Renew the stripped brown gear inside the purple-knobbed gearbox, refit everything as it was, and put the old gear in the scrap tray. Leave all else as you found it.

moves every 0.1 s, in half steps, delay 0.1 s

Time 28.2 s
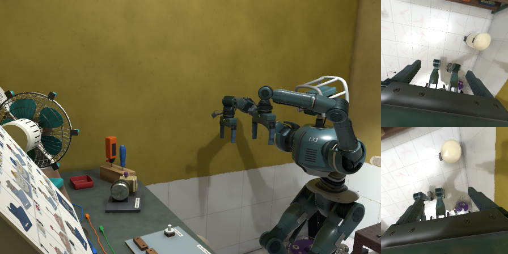C511 R554606702501600500458500591110e588563768 L583585611500600499458500591110e654544591

hold
R500496500 L500498500
R500490500e500490500 L500490500e500490500
R500480500e500478500 L500478500e500478500
R500470500e500468500 L500468500e500466500
R500460500e500462500 L500462500e500462500
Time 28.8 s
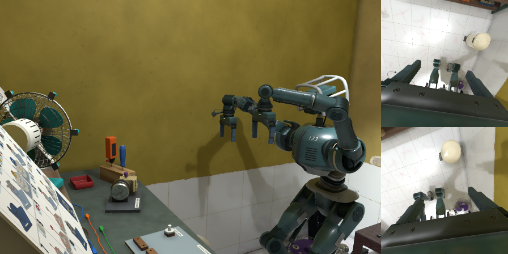C511 R554603702501600500458500591110e588559768 L583581611500600499458500591110e654540591

R500452500e501456499 L500452500e499458501
R500446500e501454499 L500448500e497458503
R500452500e501456499 L500452500e499458501
R500458500e500460500 L500458500e500458500
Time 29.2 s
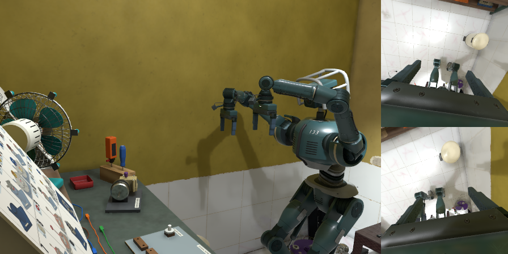C511 R554592702501600500458500591110e588550768 L583571611500600500458500591110e654531592

R500460500e500460500 L500460500e500458500
R500462500e500460500 L500462500e500458500
R500460500e500460500 L500460500e500458500
R500458500e500458500 L500456500e500458500
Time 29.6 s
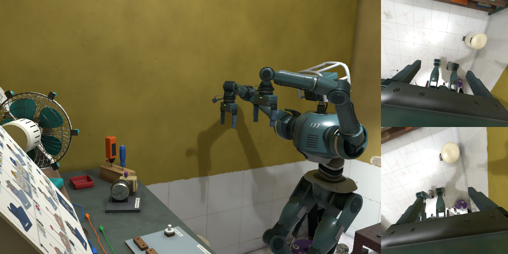C511 R554583702501600500458500591110e588541768 L583561611500600499458500591110e654522592

R500458500e500458500 L500458500e500458500
R500462500e500460500 L500462500e500460500
R500460500e500460500 L500460500e500460500
R500460500e500460500 L500460500e500458500
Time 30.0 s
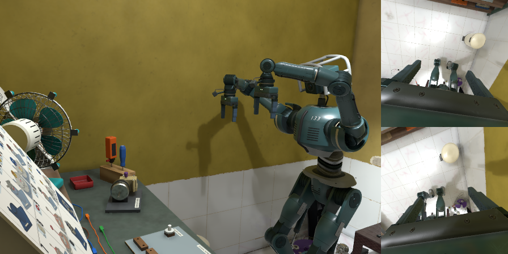C511 R554574702501600500458500591110e588532768 L583552611500600500458500591110e654513592

R501458499e500458500 L501460501e500458500
R500458500e500458500 L500458500e500458500
R500458500e500458500 L500458500e499460499
R500460500e500460500 L500460500e499460499
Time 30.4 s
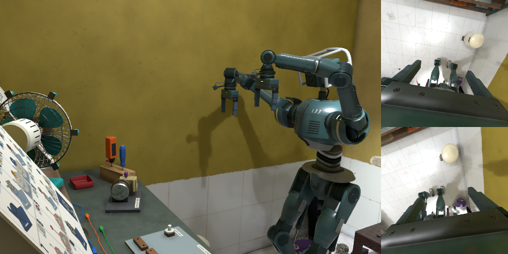C511 R554566702501600500458500591110e588523767 L583544611500600499458500591110e654505592

R500460500e500460500 L500460500e500460500
R500460500e500460500 L500460500e500460500
R500460500e500460500 L500460500e500460500
R500460500e500460500 L500462500e500458500
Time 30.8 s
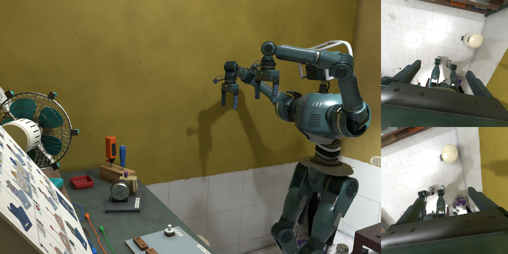C511 R554557702501600500458500591110e588515767 L583536611500600499458500591110e654496592

R500464500e499460501 L500464500e501460499
R500470500e500462503 L500470500e501460496
R500480500e500472503 L500480500e501470496
L500490500
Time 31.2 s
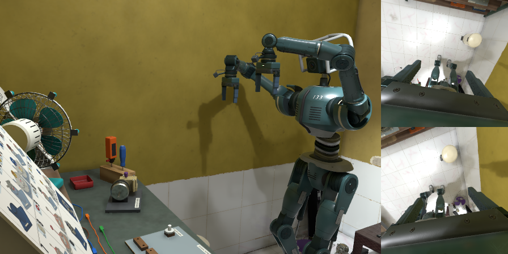C511 R554550702501600500458500591110e588507768 L583529611500600499458500591110e654488591

hold
hold
hold
hold
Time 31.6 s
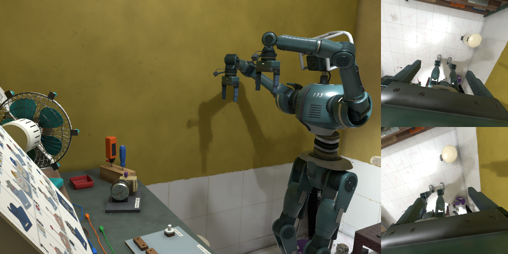C511 R554550702501600500458500591110e588507768 L583528611500600499458500591110e654488591

L500500500 B501501498
B504504495
B508507491
B513510486
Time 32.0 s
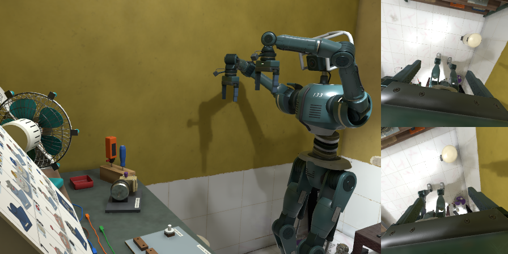C511 R554550702501600500460500592110e589507767 L581528610500600499460500592110e652488590

B517513482
B520516477
B523519473
B526522470
